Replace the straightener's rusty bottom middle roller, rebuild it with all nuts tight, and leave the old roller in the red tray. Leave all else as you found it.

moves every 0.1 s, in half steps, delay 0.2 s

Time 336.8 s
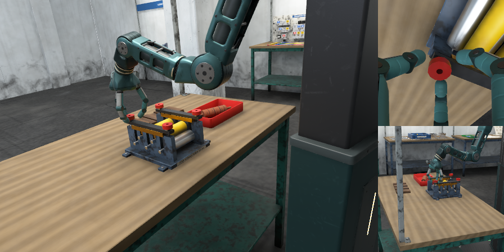C522 R440568466500600500571500430046t500468652i527516652m473516652e508529424

Rt500511500i491495500m509495500
Rt500512500i490494500m510494500
Rt500503499i496498499m504498499
Rt500512494i485491492m516491492
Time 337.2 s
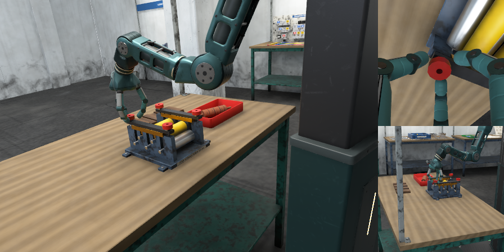C522 R440568466500600500571500430035t500475652i523513652m477513652e508529424

Rt500520489i476486484m526485483
R500500500t500522489i476486484m528484482
R497500499i478487486
R496500498500514500500t500522488i476486484m528484481
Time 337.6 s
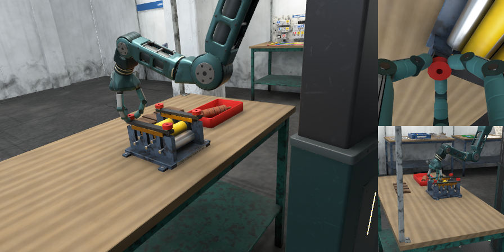C522 R440568466500600500571500430025t500478651i516509650m480511651e508529424

R496500498500538500500t500525486i473484481m531482478
R497500499500558500500t500528484i470482477m534480475
R497498499500564500500t500529483i468481475m535479473
R497498499500566500500
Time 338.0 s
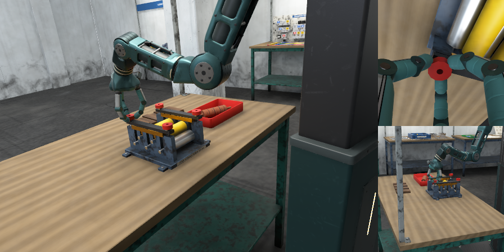C522 R440568466500600500559500419024t500479651i516509650m481511651e507528423

R497498499500566500500
R497498499500566500500
R497498499500568500500
R498498501500568500500
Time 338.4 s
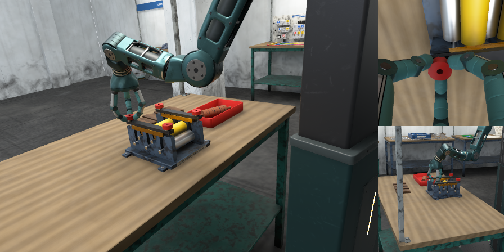C522 R440568466500600500516500401024t500479651i516509650m481511651e502526423

R498498501500566500500
R498498501500566500500
R498498501500566500500
R498498501502554499500
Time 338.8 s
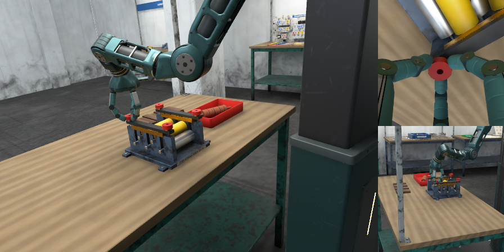C522 R440568466500600500470500405024t500479651i516509650m481511651e496522425

hold
R499498503500508500500
hold
hold
